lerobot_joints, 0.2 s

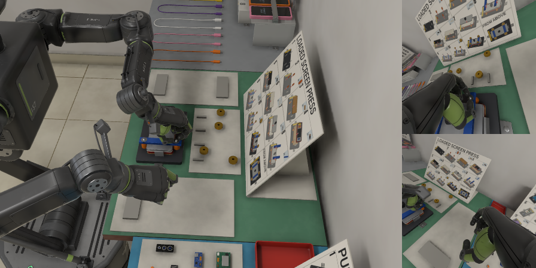R joints 125 76 -112 107 -74 59 -155, 466 -299 152, -8 33 -94, 98 20 -1, 22, tips 16 21 107, 17 73 108, 6 43 74, -10 40 66, -21 39 60. L joints 93 2 -94 89 59 -102 114, 493 -46 38, 1 0 -100, -87 -49 -1, 4, tips 18 -32 107, 18 -59 108, 6 -44 67, -10 -41 60, -22 -41 54. Torso joints 296. Base. Camera 607 -861 934, -3 69 -73, 100 6 1
{"right_j1.pos": 125.3, "right_j2.pos": 76.3, "right_j3.pos": -112.2, "right_j4.pos": 107.1, "right_j5.pos": -74.5, "right_j6.pos": 58.7, "right_j7.pos": -155.5, "right_grip.pos": 23, "right_thumb_x.pos": 16.5, "right_thumb_y.pos": 21.1, "right_thumb_z.pos": 106.5, "right_index_x.pos": 16.7, "right_index_y.pos": 73.0, "right_index_z.pos": 107.9, "right_middle_x.pos": 5.9, "right_middle_y.pos": 43.3, "right_middle_z.pos": 74.0, "right_ring_x.pos": -9.9, "right_ring_y.pos": 40.4, "right_ring_z.pos": 66.4, "right_little_x.pos": -21.4, "right_little_y.pos": 39.3, "right_little_z.pos": 59.7, "left_j1.pos": 93.5, "left_j2.pos": 1.8, "left_j3.pos": -94.0, "left_j4.pos": 89.3, "left_j5.pos": 59.5, "left_j6.pos": -102.1, "left_j7.pos": 113.8, "left_grip.pos": 4, "left_thumb_x.pos": 17.5, "left_thumb_y.pos": -32.5, "left_thumb_z.pos": 106.8, "left_index_x.pos": 18.4, "left_index_y.pos": -59.2, "left_index_z.pos": 108.2, "left_middle_x.pos": 6.2, "left_middle_y.pos": -44.1, "left_middle_z.pos": 67.4, "left_ring_x.pos": -9.9, "left_ring_y.pos": -41.1, "left_ring_z.pos": 59.9, "left_little_x.pos": -21.8, "left_little_y.pos": -40.9, "left_little_z.pos": 54.1, "t1.pos": 296.3, "forward.pos": 0.0, "left.pos": 0.0, "turn_left.pos": 0.0}

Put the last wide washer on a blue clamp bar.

{"right_j1.pos": 125.3, "right_j2.pos": 76.3, "right_j3.pos": -112.2, "right_j4.pos": 107.1, "right_j5.pos": -74.5, "right_j6.pos": 58.7, "right_j7.pos": -155.5, "right_grip.pos": 23, "right_thumb_x.pos": 16.4, "right_thumb_y.pos": 21.0, "right_thumb_z.pos": 106.4, "right_index_x.pos": 16.6, "right_index_y.pos": 73.0, "right_index_z.pos": 107.8, "right_middle_x.pos": 5.8, "right_middle_y.pos": 43.7, "right_middle_z.pos": 74.2, "right_ring_x.pos": -9.9, "right_ring_y.pos": 40.4, "right_ring_z.pos": 66.4, "right_little_x.pos": -21.2, "right_little_y.pos": 39.3, "right_little_z.pos": 59.8, "left_j1.pos": 93.5, "left_j2.pos": 1.8, "left_j3.pos": -94.0, "left_j4.pos": 89.3, "left_j5.pos": 59.5, "left_j6.pos": -102.2, "left_j7.pos": 113.8, "left_grip.pos": 1, "left_thumb_x.pos": 17.5, "left_thumb_y.pos": -34.6, "left_thumb_z.pos": 105.6, "left_index_x.pos": 18.4, "left_index_y.pos": -56.7, "left_index_z.pos": 106.7, "left_middle_x.pos": 6.3, "left_middle_y.pos": -44.2, "left_middle_z.pos": 67.5, "left_ring_x.pos": -9.9, "left_ring_y.pos": -41.1, "left_ring_z.pos": 60.1, "left_little_x.pos": -20.8, "left_little_y.pos": -39.9, "left_little_z.pos": 55.1, "t1.pos": 296.2, "forward.pos": 0.0, "left.pos": 0.0, "turn_left.pos": 0.0}
